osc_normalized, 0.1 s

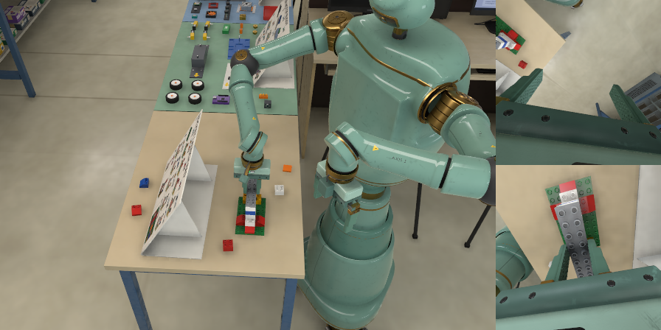R 433 -86 117, 0 -1 -100, 85 -53 1, 31. L 410 268 375, 1 0 -100, 0 100 0, 110. Base. Camera 922 790 1213, -34 -63 -70, -88 47 0

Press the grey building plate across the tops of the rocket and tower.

[-0.002, -0.002, -0.002, 0.000, 0.000, 0.000, 0.65, 0.000, 0.000, 0.000, 0.000, 0.000, 0.000, -1.00, 0.000, 0.000, 0.000]
